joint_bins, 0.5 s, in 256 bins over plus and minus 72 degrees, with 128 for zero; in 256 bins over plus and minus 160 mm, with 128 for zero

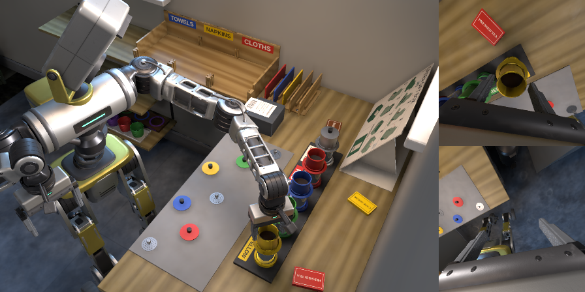R joints 118 64 -83 129 -59 106 -109, 287 -227 348, 0 0 -100, 0 -100 0, 110. L joints 80 21 -74 50 75 -93 -1, 598 199 153, 1 0 -100, -47 -88 0, 72. Torso joints 462. Base. Camera 994 -350 1209, -50 47 -73, 69 72 -2

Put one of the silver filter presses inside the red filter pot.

128 128 128 128 128 128 128 255 129 153 130 159 134 120 133 136 128 128 128 128
